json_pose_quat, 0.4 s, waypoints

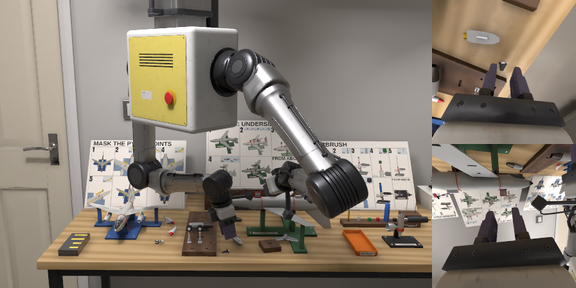R 256 -149 210, 40 77 -50, -91 41 -10, 30. L 134 -69 71, 19 -10 -98, -47 -88 -1, 28. Base. Camera -791 -967 643, 68 70 -21, 72 -69 0
{"right": {"position": [0.256, -0.149, 0.210], "rotation": [0.440, -0.492, 0.714, 0.233], "gripper": 0.030}, "left": {"position": [0.134, -0.069, 0.071], "rotation": [0.023, 0.964, -0.242, 0.107], "gripper": 0.028}, "base": [0.000, 0.000, 0.000]}

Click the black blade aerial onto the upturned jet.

{"right": {"position": [0.256, -0.148, 0.210]}, "left": {"position": [0.134, -0.069, 0.067], "rotation": [0.022, 0.965, -0.241, 0.106]}}
